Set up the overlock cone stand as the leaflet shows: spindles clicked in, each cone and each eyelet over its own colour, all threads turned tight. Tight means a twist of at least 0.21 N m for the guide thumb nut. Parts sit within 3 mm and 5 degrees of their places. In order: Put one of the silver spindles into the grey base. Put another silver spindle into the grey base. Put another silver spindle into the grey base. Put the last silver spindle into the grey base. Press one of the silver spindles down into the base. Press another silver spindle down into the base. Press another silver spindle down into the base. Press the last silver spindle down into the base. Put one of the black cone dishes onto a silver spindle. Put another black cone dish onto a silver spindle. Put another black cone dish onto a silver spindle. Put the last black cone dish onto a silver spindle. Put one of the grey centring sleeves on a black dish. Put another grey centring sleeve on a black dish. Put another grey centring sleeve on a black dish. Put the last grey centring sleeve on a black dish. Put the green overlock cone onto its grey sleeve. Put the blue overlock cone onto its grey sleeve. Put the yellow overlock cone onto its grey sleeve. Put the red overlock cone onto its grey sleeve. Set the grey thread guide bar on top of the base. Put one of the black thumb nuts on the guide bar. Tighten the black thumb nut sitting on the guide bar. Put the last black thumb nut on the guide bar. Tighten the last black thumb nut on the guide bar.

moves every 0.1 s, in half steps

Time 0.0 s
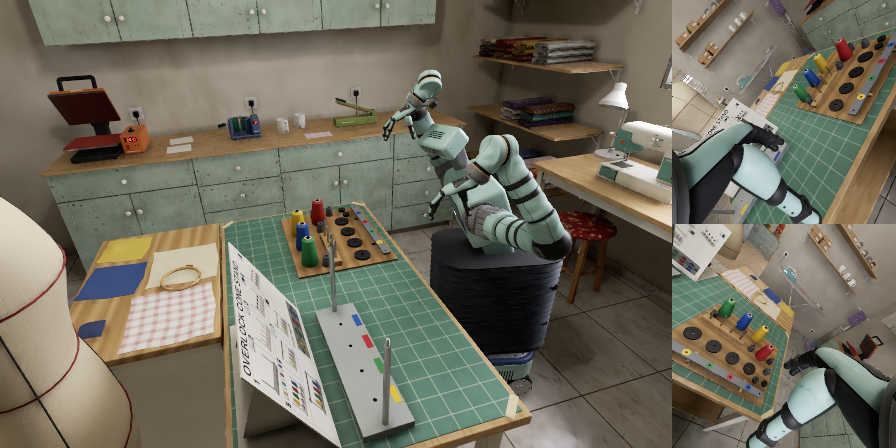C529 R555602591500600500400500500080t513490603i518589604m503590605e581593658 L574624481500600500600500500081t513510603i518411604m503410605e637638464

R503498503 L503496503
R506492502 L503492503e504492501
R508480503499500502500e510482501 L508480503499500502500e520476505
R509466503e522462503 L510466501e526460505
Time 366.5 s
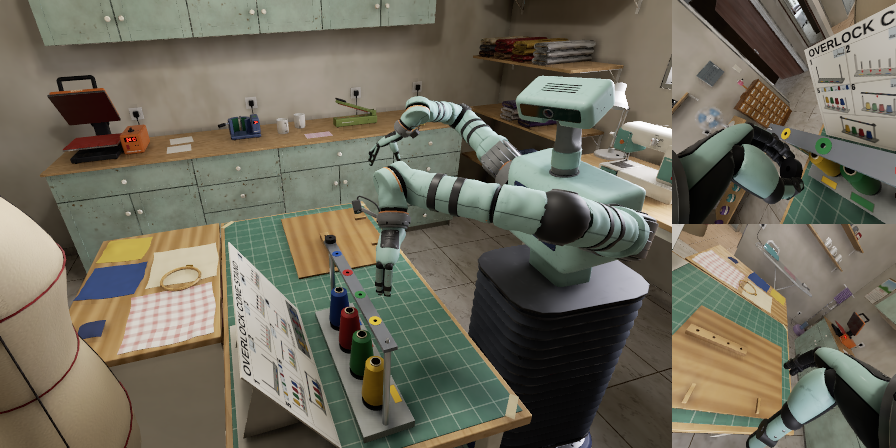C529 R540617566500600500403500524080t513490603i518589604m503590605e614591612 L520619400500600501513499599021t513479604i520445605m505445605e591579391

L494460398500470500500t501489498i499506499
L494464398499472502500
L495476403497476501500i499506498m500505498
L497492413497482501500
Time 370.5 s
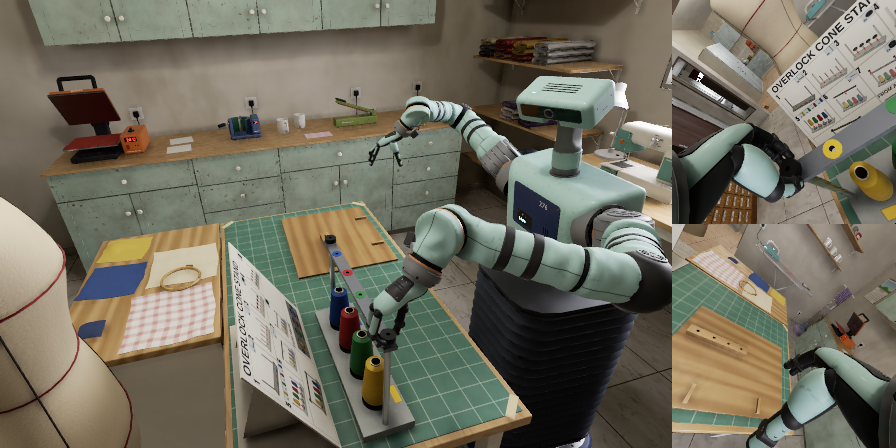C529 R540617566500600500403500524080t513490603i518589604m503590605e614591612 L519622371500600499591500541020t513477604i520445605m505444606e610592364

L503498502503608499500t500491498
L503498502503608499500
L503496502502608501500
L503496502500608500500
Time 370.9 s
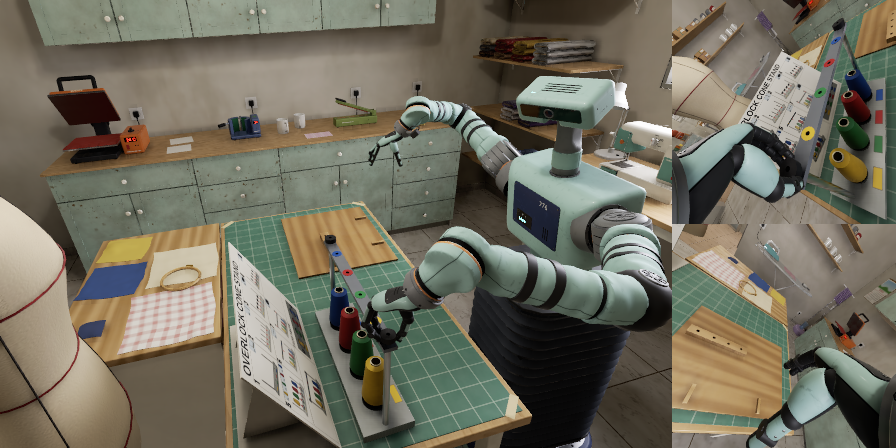C529 R540617565500600501403500524080t513490603i518589604m503590605e614591612 L519622371500600500592500461020t513478604i520445605m505445606e610599362

L503498502500600500500t500493499i500505499m500504499
L505498503501556503500t500498500i500502500m500501500
L505496503499502502500t500500499i500499500m500499500
L504496500498448499500t500500499i500498500m500498500
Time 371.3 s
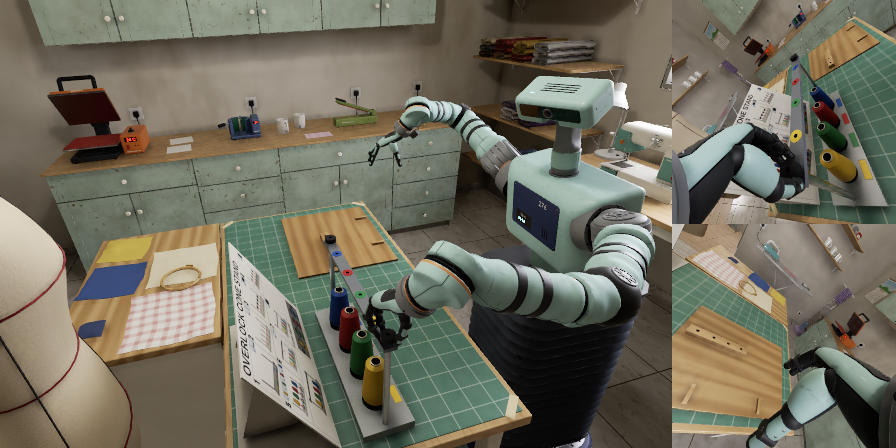C529 R540617566500600500403500524080t513490603i518589604m503590605e614591612 L519622371500600500579500439023t513479604i520445605m505444606e603601367

L504498500498410499500t501501500i500497500m500497500
L504498500500398500500t500502500i500497500m500497500
L502498501502396501500t500503500i499495500m500497499
L500498500500394500500m500498499
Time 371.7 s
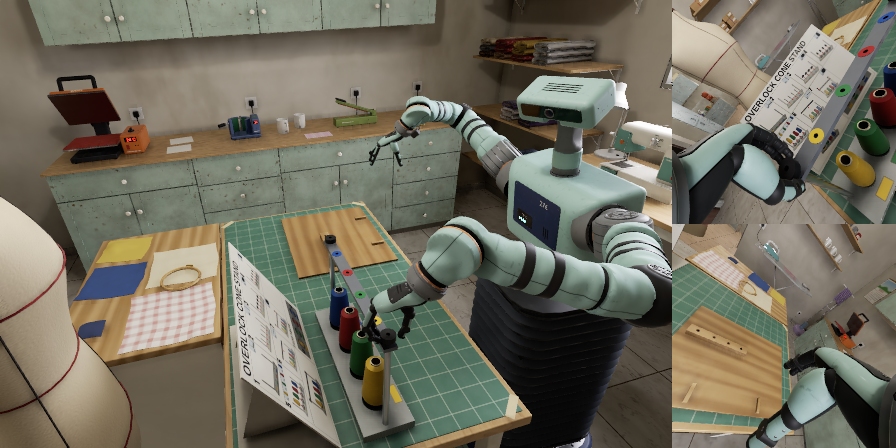C529 R540617566500600500403500524080t513490603i518589604m503590605e614591612 L519622371501600500600499502028t513481604i520441605m505440606e612597362

L500498500500394500500i500497500m500498500
L500496500499394502500
L500496500499396502500
L503496499500396500500e441468559
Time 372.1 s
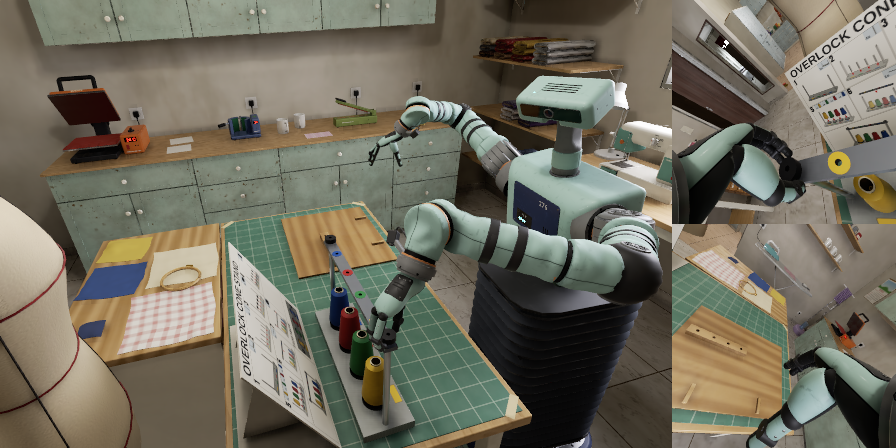C529 R540617566500600501403500524080t513490603i518589604m503590605e614591612 L519622371500600501568499573031t513482604i520438605m505438606e606591367

L503496499498394499500t500498501i500503500m500503500
L503496499498394499500t500496501i500506500m500506500
L502496501498402499500
L503494502498440499500t500495500i500505500m501505500
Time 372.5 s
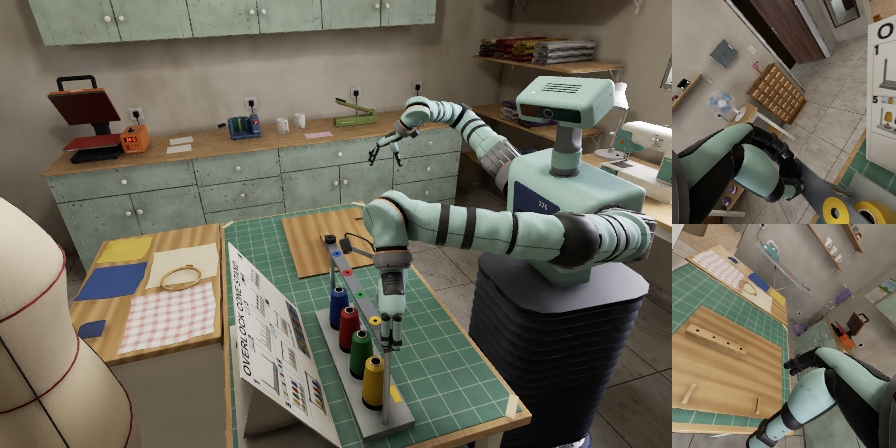C529 R540617566500600501403500524080t513490603i518589604m503590605e614591612 L518622371500600500491500600024t513480605i520443606m505443606e592586384

L504494500498488499500t500496499i500501499m500501499
L505498498500542500500t500491498i500504499m500504498
L505498498500586500500t501489497i499505498m500506497
L505496498500606500500
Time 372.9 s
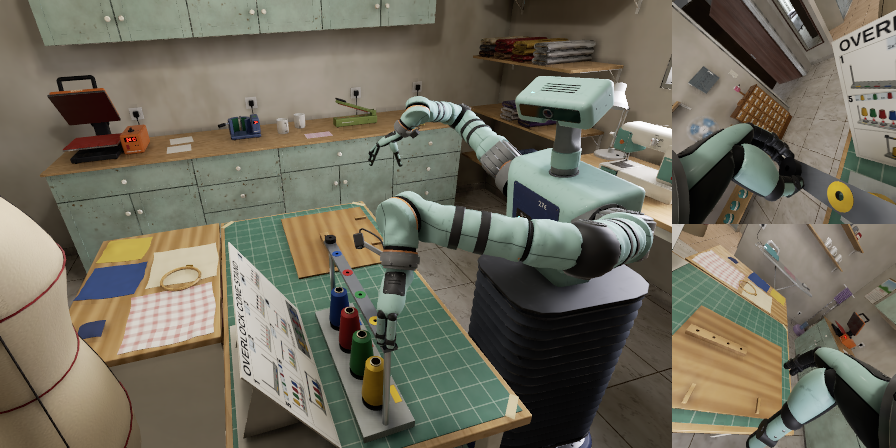C529 R540617566500600500403500524080t513490603i518589604m503590605e614591612 L518622371500600500521500598021t514477604i520444605m505443605e597586378

L504496500502608501500t500490497i499505499m500506498
L503496499502608501500e557528440
L502496501500610500500
L503496502500610500500t499490498
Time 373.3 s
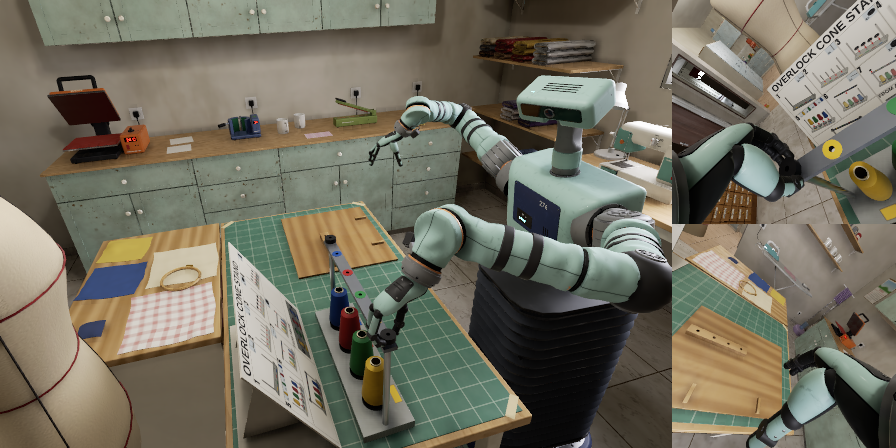C529 R540617566500600500403500524080t513490603i518589604m503590605e614591612 L519622371501600499591499542020t514477604i520444605m505444605e610592364

L504496500502610501500
L503496499502608501500
L502496501502608501500
L503496502502608501500
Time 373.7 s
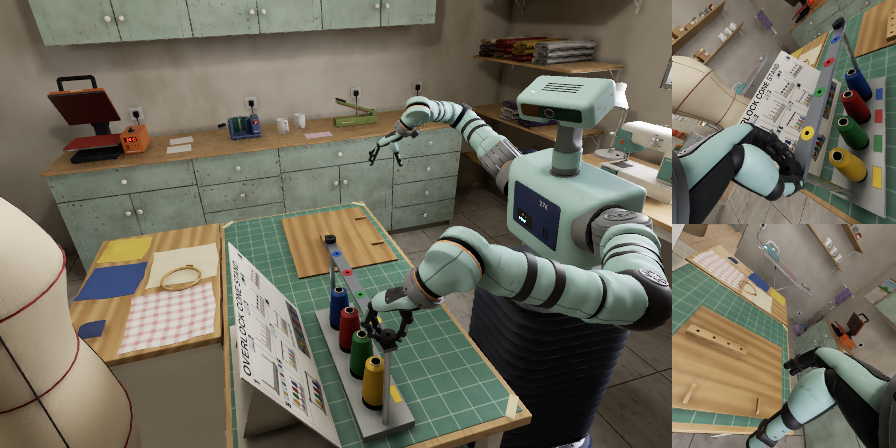C529 R540617566500600501403500524080t513490603i518589604m503590605e614591612 L519622371501600500592499462020t514477605i520445605m505444605e610600362

L503496502502600501500t499493498i500504499m500504499
L503496502501556503500t500497500i500501500m500502500
L502496504499502502500t500501500i500499500m500499500
L503496502498448499500i500498500m500498500
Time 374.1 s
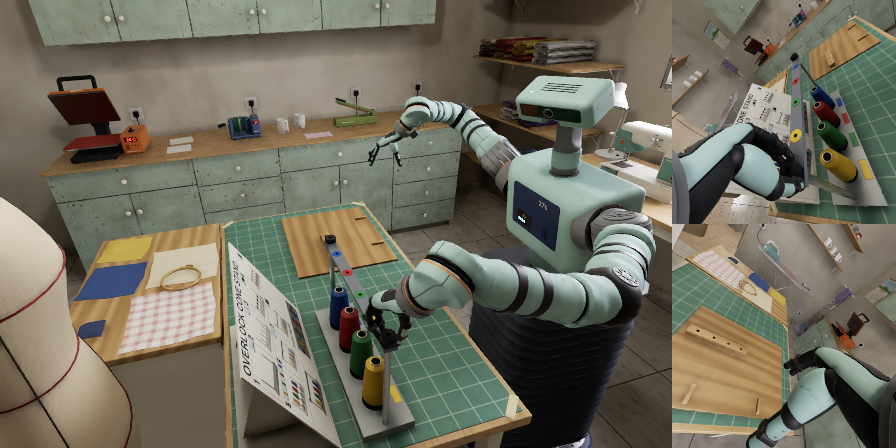C529 R540617566500600501403500524080t513490603i518589604m503590605e614591612 L519622371500600500580500440023t513479605i520444605m505443605e603601367

L504496500499412497500t500501500i500497500m500497500
L503496499500398500500t500502500i500497500m500497500
L500498500501396503500t500505500i500495500m500496500
Re495498497 L502498501501396503500t500504500e507464504
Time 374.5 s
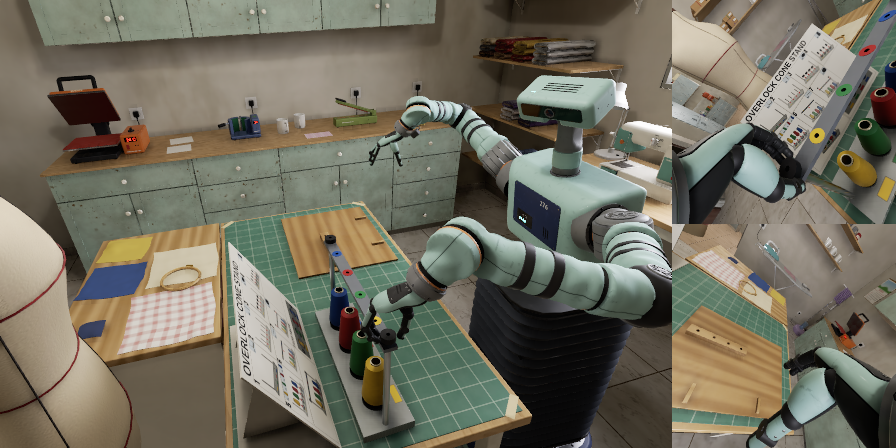C529 R540617566500600501403500524080t513490603i518589604m503590605e614591612 L519622371500600500599500512030t513482605i520440605m505439606e612597362

L502498501500394500500i500498500m500499500
L500496500500394500500
L500494500500396500500
L503496499500394500500
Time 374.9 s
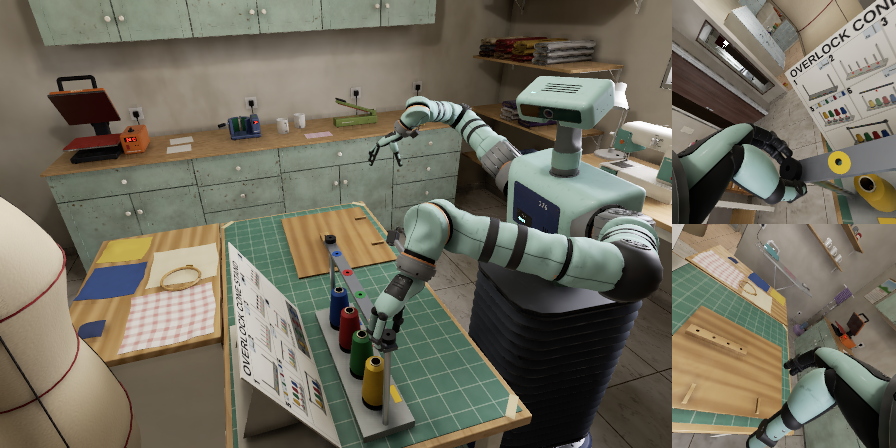C529 R540617566500600501403500524080t513490603i518589604m503590605e614591612 L519622371500600501560499580032t513483605i520438605m505438606e606590368

L503496499500394500500t500495500i500503500m500503500
L502496501500394500500t500493500i500505500m500506500
L502496501498402499500i500505500
L503494502498440499500t500499499i500505500m500505499
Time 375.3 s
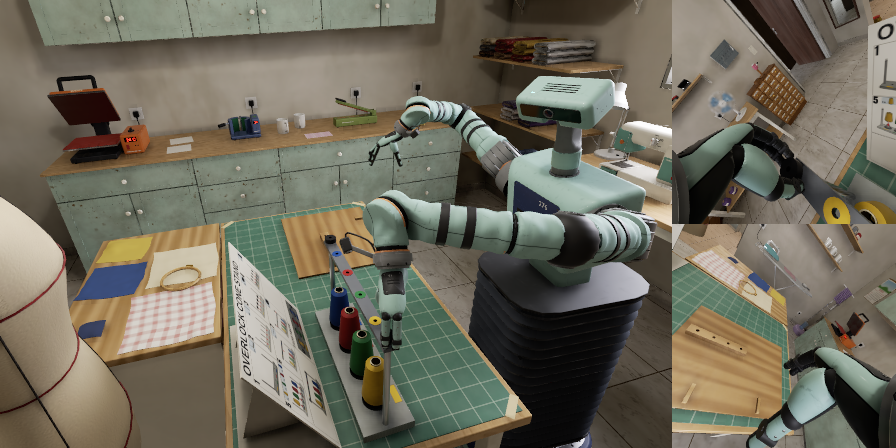C529 R540617566500600501403500524080t513490603i518589604m503590605e614591612 L519622371500600500497500600024t512480605i520443605m505443606e592585384

Lt501494499i500501500m500501499
L505498498500496500500t501491497i499501499m500503498
L505498498t501488497i499503499m500505498
Lt500491498i499502499m500504499
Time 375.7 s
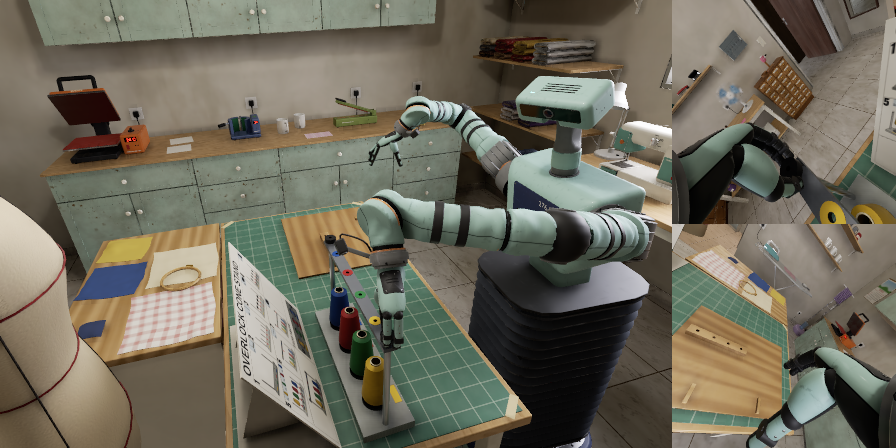C529 R540617566500600500403500524080t513490603i518589604m503590605e614591612 L518622371500600500487500599021t513477604i520444605m506443605e591585386

L503498499500508500500t500490497i500503499m500504498
L503498499501546498500t500492498
L505498498501586498500t500494499i500502500m500503499
L505498498502604501500m500504499e565518417
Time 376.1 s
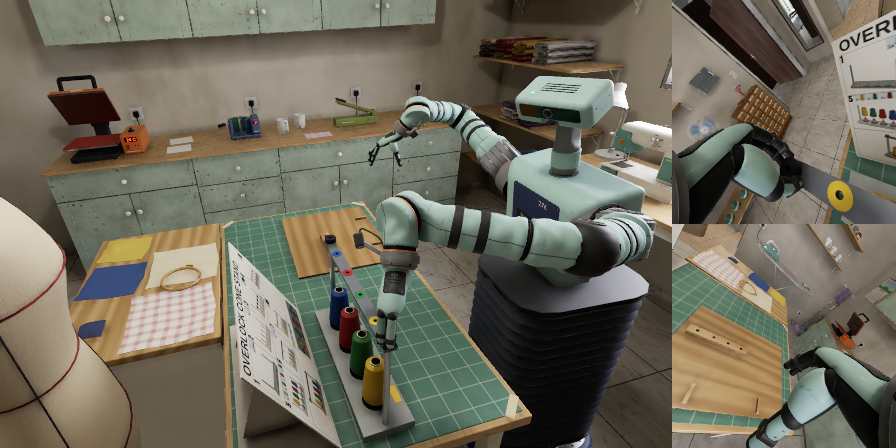C529 R540617566500600500403500524080t513490603i518589604m503590605e614591612 L519622371501600500521500598021t513477604i520443605m506443605e597586378

L504498498502608501500t499493499
L503498499502610501500t499492498i499504499m500505499
L502498501502610501500t499491498
L502498501500608500500t499490497i499505498m500507498
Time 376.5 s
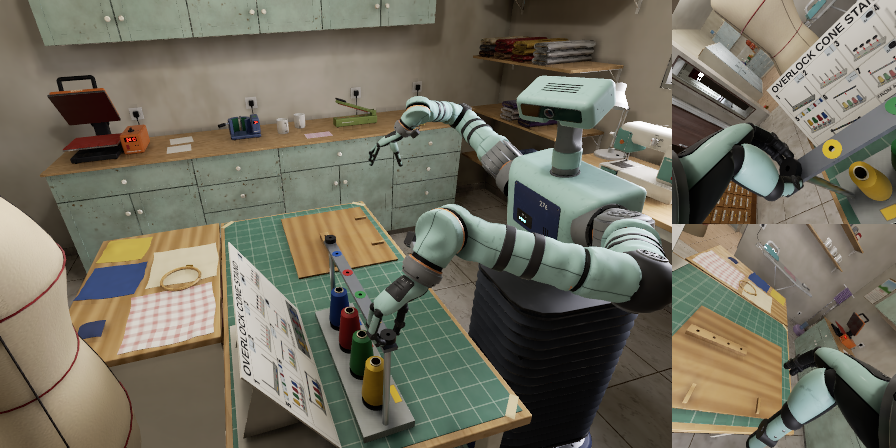C529 R540617566500600500403500524080t513490603i518589604m503590605e614591612 L519622371500600500591500541021t513477604i520444605m506443605e610592364

L502498501500608500500i500505499
L503498499502608501500
L503498499503608499500
L503496502500608500500
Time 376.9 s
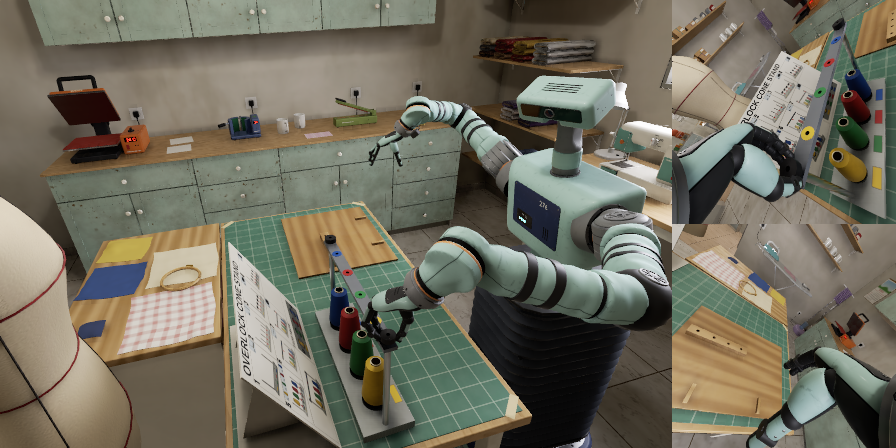C529 R540617566500600501403500524080t513490603i518589604m503590605e614591612 L519622371501600500592499462020t512477604i520444605m506443605e610599362

L503498502502600501500t500492498i499503499m499505498
L503498502501556503500t500497500i500501500m500502500
L502498504497502501500t500501500i500499500m500499500
L503498502497448498500i500498500m501498500
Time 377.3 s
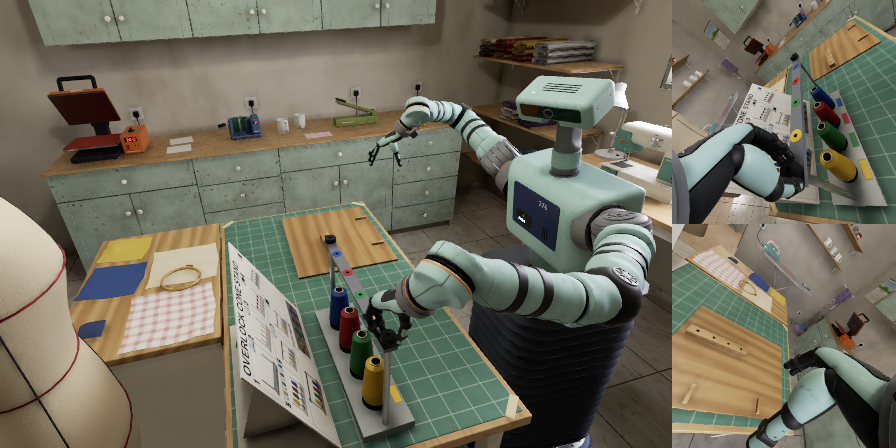C529 R540617566500600501403500524080t513490603i518589604m503590605e614591612 L519622371500600500576500435022t512479605i520444605m506444605e603601367

L503498499498412499500t500501500i500497500m500497500
L503500499500398500500t500501500i500497500m500497500e548472472
L502498501502396501500t500503500i500496500m500496500
L502496501502396501500m500497500
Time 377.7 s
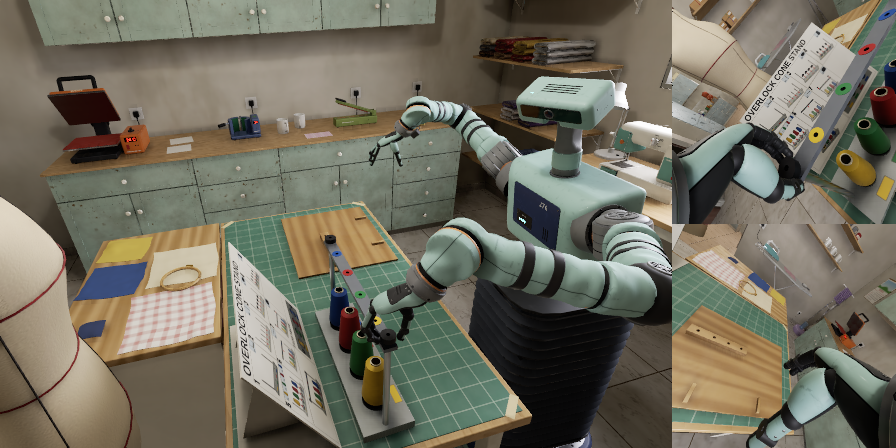C529 R540617566500600501403500524080t513490603i518589604m503590605e614591612 L519623371501600500599499512029t512481605i520440605m506439605e613596362

L500496500502394501500t501503500m500499500
L500496500499394502500
L502496501497394501500
L502496501500396500500
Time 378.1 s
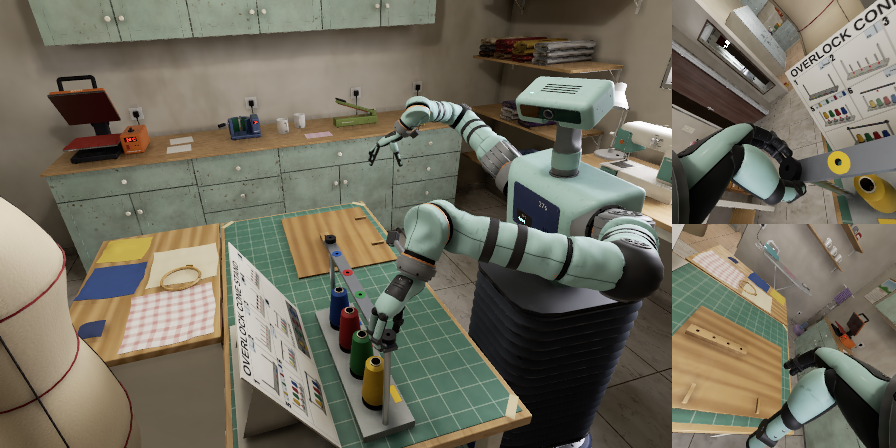C529 R540617566500600501403500524080t513490603i518589604m503590605e614591612 L519623371500600500560500580032t513483605i520439605m506438605e607590368

L503496499500396500500t500496500i500502500m500503500
L503496499498394499500t500494500i500504500m500505500
L502496501498402499500m500505500
L503496502498440499500t500499500i500504500m500505500
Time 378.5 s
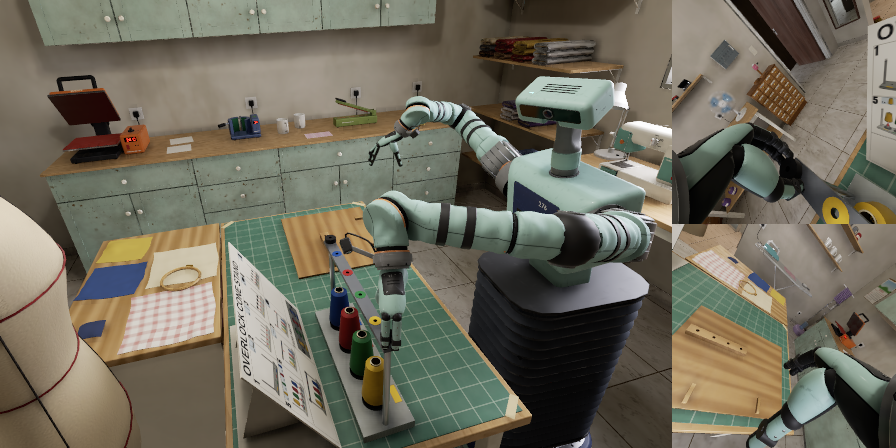C529 R540617566500600500403500524080t513490603i518589604m503590605e614591612 L518622371499600500492500600024t512479605i520442605m506443605e593585384

L504496500500486500500t501498500i500500501m500501500
L505498498501542498500t501495499i500501500m499502499
L505498498501586498500t501491498i499502499m499504498
L504498500502604501500t500490497i499503499m500505498
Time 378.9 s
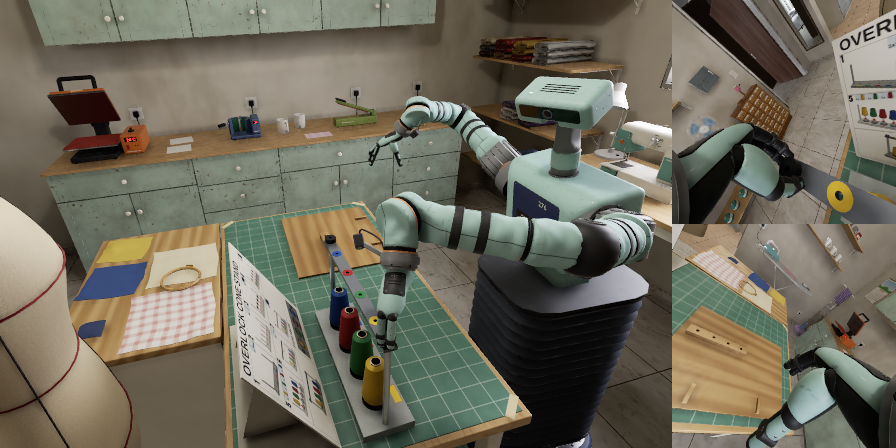C529 R540617566500600500403500524080t513490603i518589604m503590605e614591612 L519623371500600500530500595022t514477605i520443605m505443605e597586378

L503498499502610501500t499490497i499503499e565526426
L503496499500610500500
L502496501500610500500
L502496501502610501500m500505498
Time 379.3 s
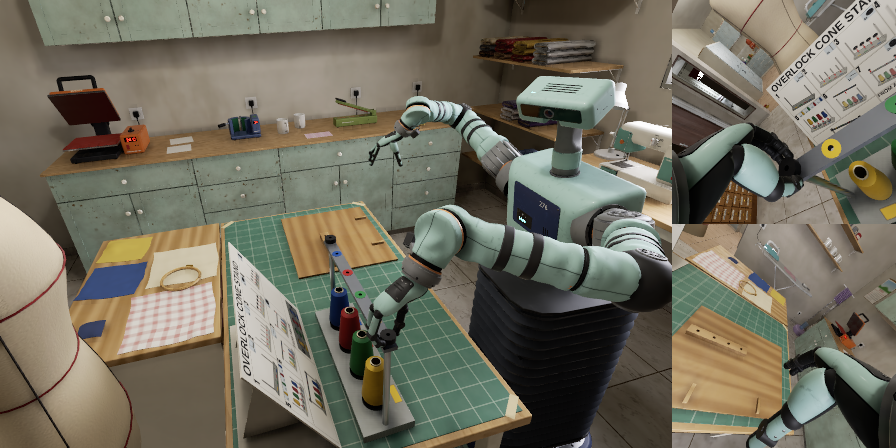C529 R540617566500600500403500524080t513490603i518589604m503590605e614591612 L519623371501600499591499541021t513477604i519443605m506443605e610592364

L503496499502608501500
L503496499502608501500
L502496501502608501500
L502496501502608501500
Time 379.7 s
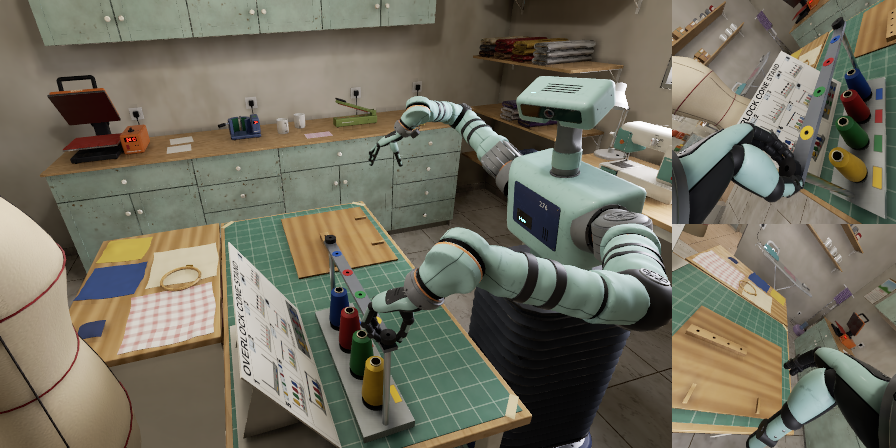C529 R540617566500600501403500524080t513490603i518589604m503590605e614591612 L519623371500600500592500462021t513477604i519443605m506443605e610599362

L503496502502600501500t499493499m500504499
L502496504500556500500t499498500i500501500m500501500
L502496504500502500500t500501500i500499500m500499500
L503496502500448500500i500498500m500498500
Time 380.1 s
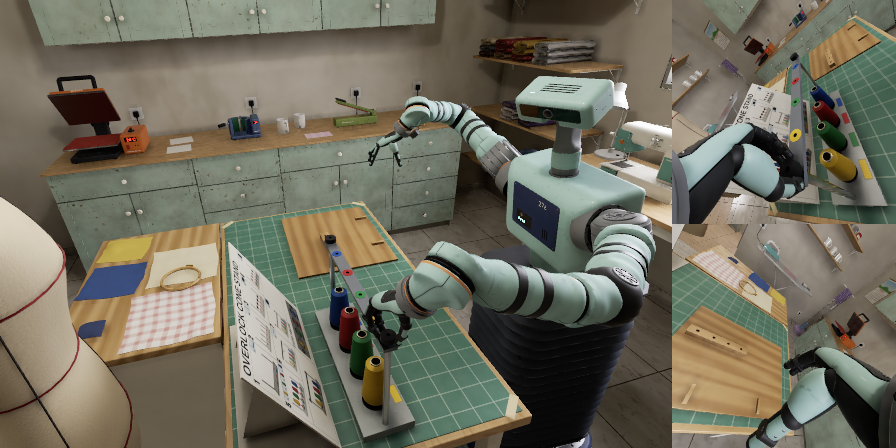C529 R540617566500600500403500524080t513490603i518589604m503590605e614591612 L519623371500600500580500440024t513479605i519443605m506443605e603601367

L503496502499412497500t500501499i500497500m500497500
L503496502500398500500t500502500i500497500m500497500e547470474
L502498501500396500500t500502500i500497500m500497500
L500498500502396501500t500502500i500499500
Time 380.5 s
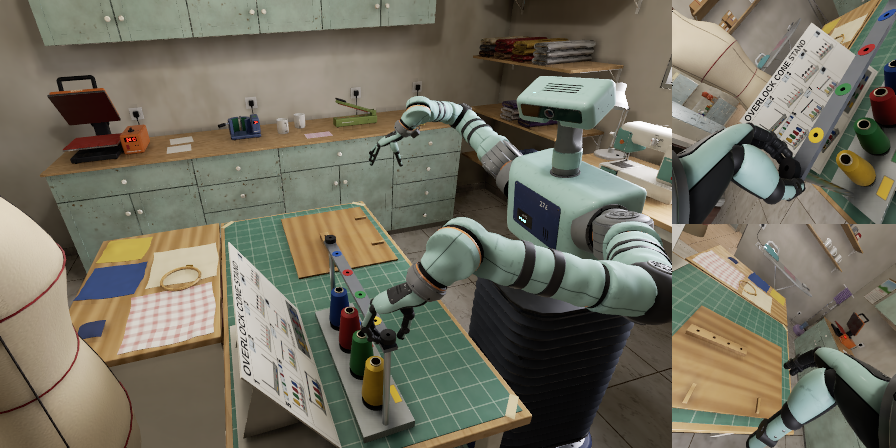C529 R540617566500600501403500524080t513490603i518589604m503590605e614591612 L519623371501600500599499512029t513480604i519440605m506439605e613596362

L500498500502394501500t500502500i500499500m500499500
L500496500500394500500t500502500
L500496500498396499500
L503496499497396501500
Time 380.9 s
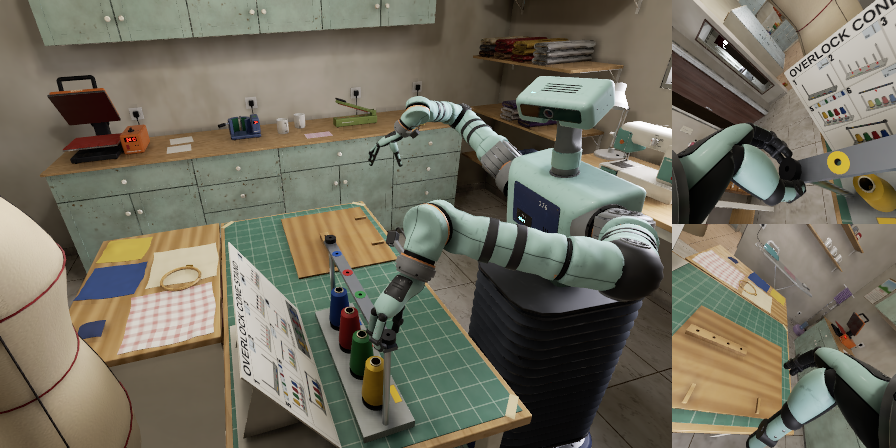C529 R540617566500600501403500524080t513490603i518589604m503590605e614591612 L519623371500600501561499579031t513482604i519439605m506438605e606589368

L503496499500394500500t500498500i501501500m500503500
L503496499500394500500t500496500i501504500m500505500
L504494500498402499500t500496500m500505500
L503494502498438499500t500496500i500504500m500505500
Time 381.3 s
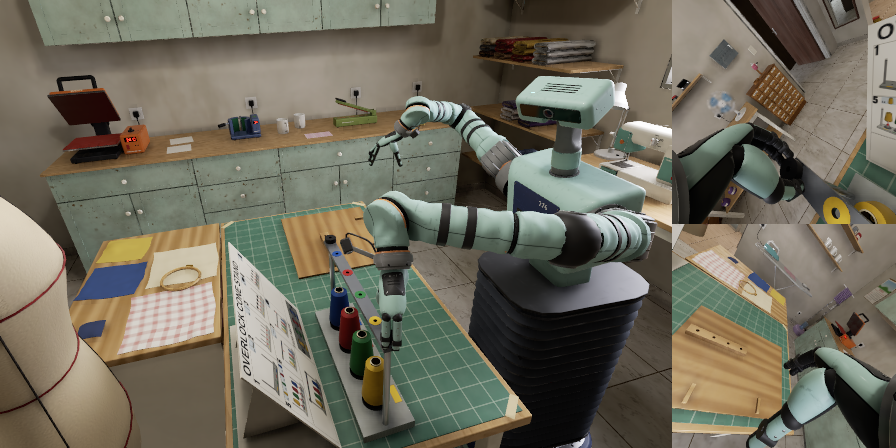C529 R540617566500600501403500524080t513490603i518589604m503590605e614591612 L519623371499600500497500600026t512480604i520442605m506443605e593585383

Lt501500500i500501500m500501500
Lt500497499i499500500m500502499
Lt500493498i499502499m500504498
L504498500500508500500t501490498i499503499m499505498
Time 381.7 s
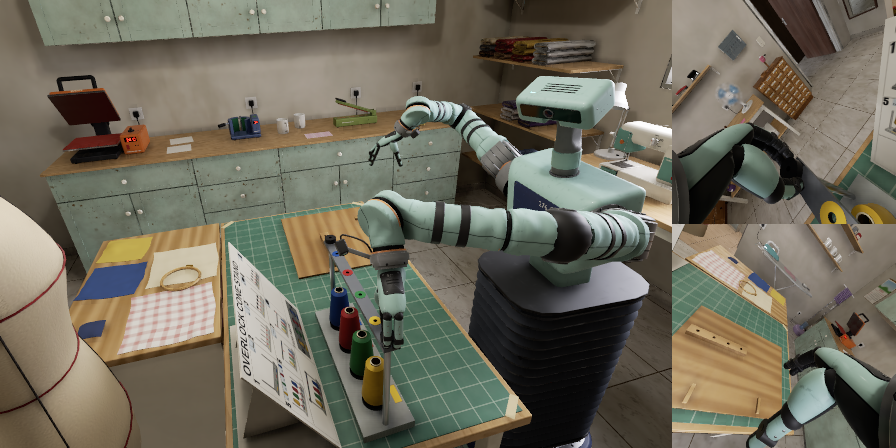C529 R540617566500600501403500524080t513490603i518589604m503590605e614591612 L519622371500600500488500599022t513478604i520444605m506444605e591585386

L503498499500544500500t500494499i500501500m500503499
L503498499501586498500i500502500
L504498500501604498500t500494499m500504499e561520422
L504498500502608501500t500493499i500503500
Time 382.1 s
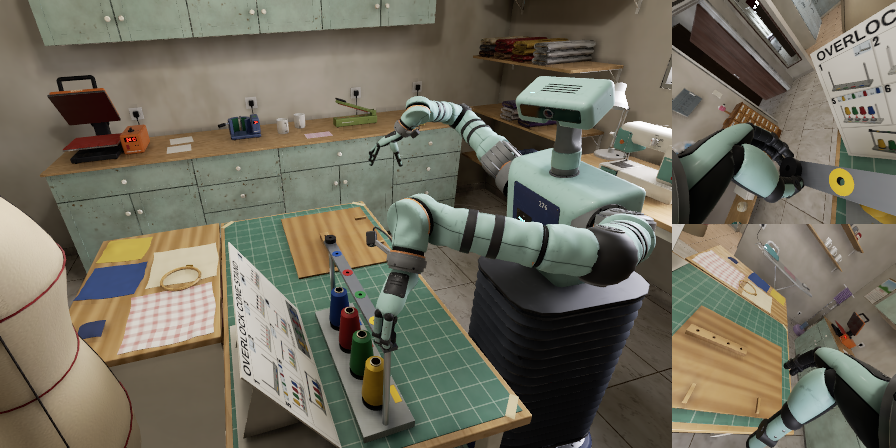C529 R540617566500600500403500524080t513490603i518589604m503590605e614591612 L519622371501600500541500591021t513477604i520443605m505443605e601587374

L503498499502608501500t499492498i499504499m500506498
L502498501502608501500
L502498501502608501500t499491498i499505499m500507498
L503498502502608501500i500505499
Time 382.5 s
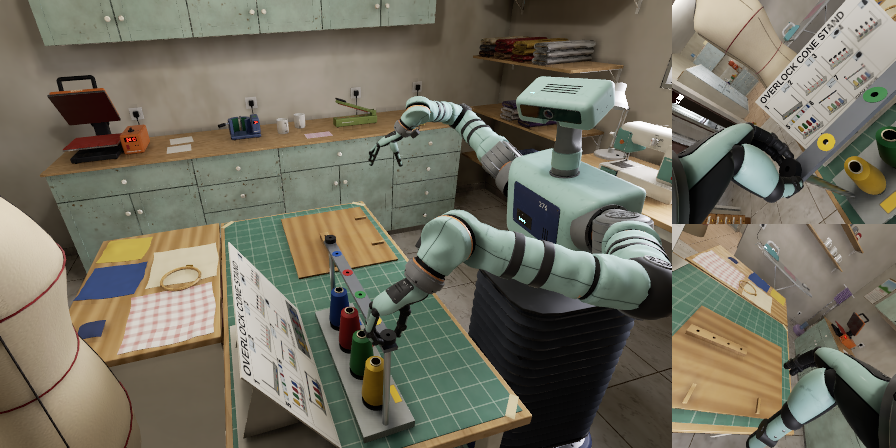C529 R540617566500600500403500524080t513490603i518589604m503590605e614591612 L519623371500600500598500522021t513477604i519444605m505444605e612594363

L504498500500608500500
L503498499500608500500
L503496502500608500500
L503496502499600502500t500493498i499503499m500505498
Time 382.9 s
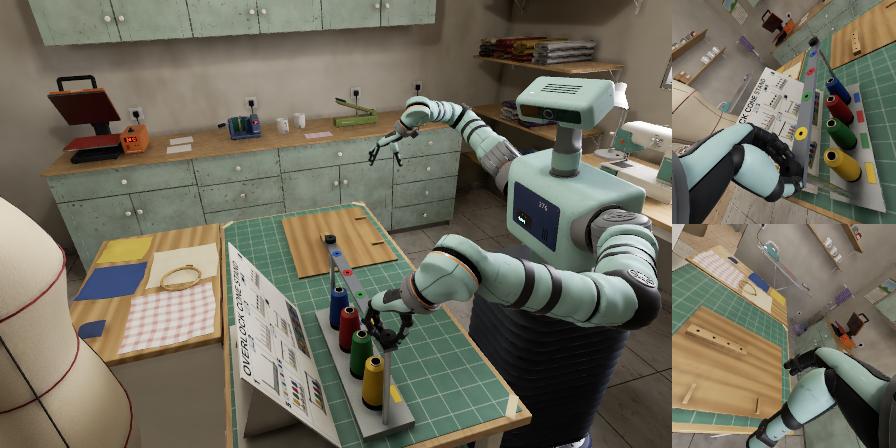C529 R540617566500600501403500524080t513490603i518589604m503590605e614591612 L519622371500600500583500444020t513477604i520445605m505444605e607601364

L503498502499556502500t500497500i500501500m500502500
L503498502500502500500t499500500i500499500m500499500
L503496502498448499500t500501500i500498500m500498500e534490473
L504498500498412499500t500501500i500497500m500497500
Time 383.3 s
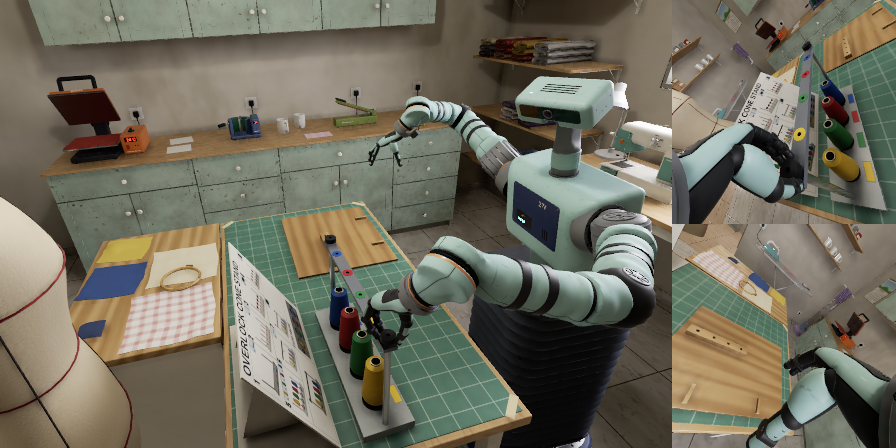C529 R540617566500600500403500524080t513490603i518589604m503590605e614591612 L519622371501600500589499455024t512479605i520443605m505442605e606600365

L504498500500398500500t501502500i500497500m500497500
L502498501500396500500t500503500i500496500m500497500
L500496500499396502500m500498500
L500496500499396502500
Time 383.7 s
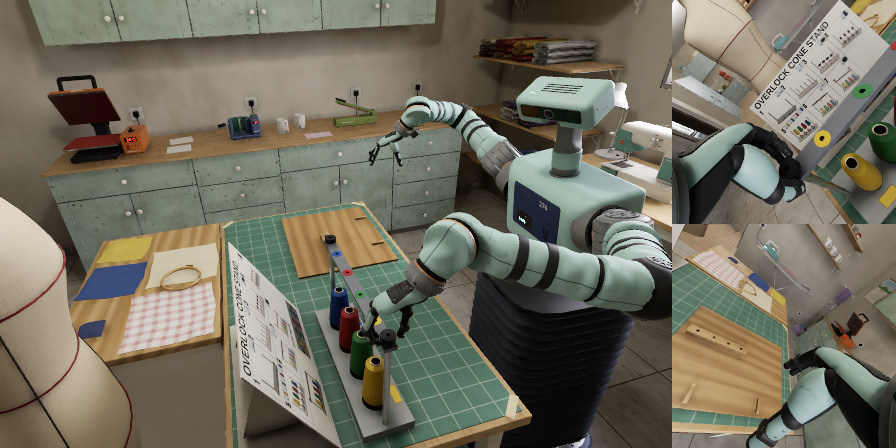C529 R540617566500600501403500524080t513490603i518589604m503590605e614591612 L519623371501600500598499522030t513482605i520440605m506439606e613594362

L500496500502394501500t500501500
L500496500500394500500
L503496499498394499500e445464561
L503496499498394499500t500496500i500502501m500504500
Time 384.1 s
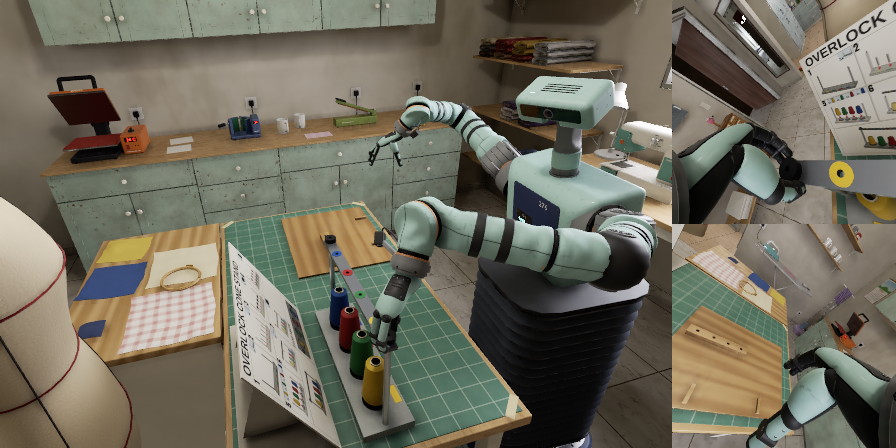C529 R540617566500600501403500524080t513490603i518589604m503590605e614591612 L519623371500600501552499585031t512482605i520439605m506438606e603587371

L503494499498394499500t500494500i500504501m500506500
L503496502498402499500i500505500
L503496502497440501500t500499499i500502499m500501499
L503496499500488500500t502495499i500502499m500501499
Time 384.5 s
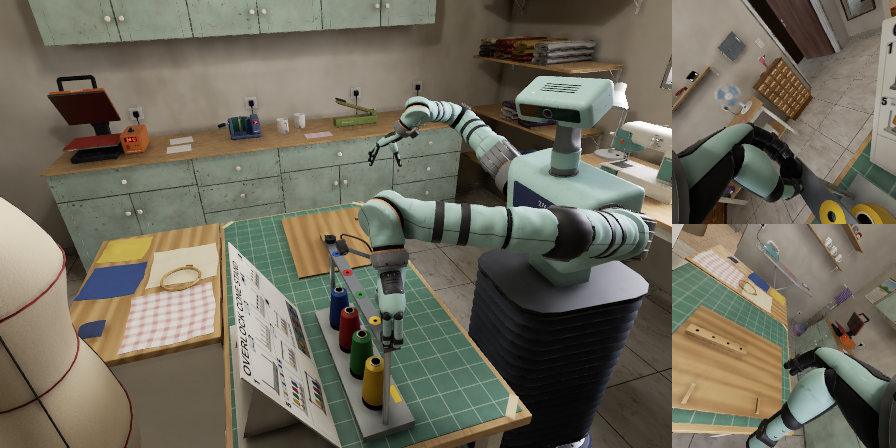C529 R540617566500600500403500524080t513490603i518589604m503590605e614591612 L518622371499600500489500599024t511479605i520443605m506443606e591584386

L504498498501542498500t502491498i499503499m500504498
L505498498500586500500t501496499i500501500m500503499
L505498498500606500500t500496499i500502500
L504498500500610500500t499495499m500503499
